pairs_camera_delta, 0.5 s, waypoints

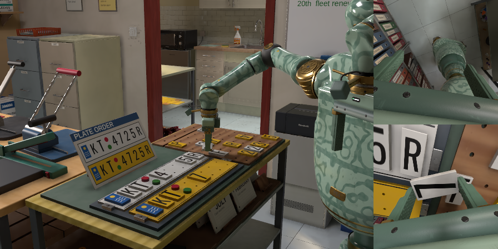R 88 83 1678, 0 96 26, 11 -26 96, 75. L 323 55 770, 1 96 28, -38 -26 89, 110. Base. Camera 629, -1 -96 -28

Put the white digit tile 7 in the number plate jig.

R: position x=-66 y=+20 z=-70 rotation rx=+0.0 ry=+48.9 rz=+13.4 grip=-10 | L: position x=+0 y=+0 z=+0 | base forward=+0 left=+0 turn_left=+0.0
